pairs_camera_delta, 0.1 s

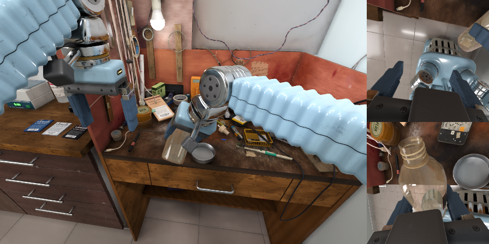R -10 43 468, -38 48 79, 91 35 23, 63. L -158 -2 346, 0 82 57, 99 8 -11, 94. Camera 408, 0 -82 -57

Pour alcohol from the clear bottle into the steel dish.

R: position x=+9 y=+24 z=-16 rotation rx=-9.6 ry=+0.6 rz=+2.3 grip=-5 | L: position x=+0 y=+0 z=+0 rotation rx=+0.1 ry=+0.0 rz=+0.0
